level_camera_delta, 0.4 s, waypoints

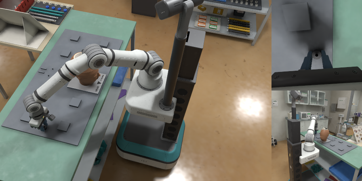R -464 1264 713, 0 100 0, -25 0 -97, 25. Base. Camera 1293, 2 79 61, 100 -3 0

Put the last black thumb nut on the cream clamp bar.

R550394585500500500492 B500500500
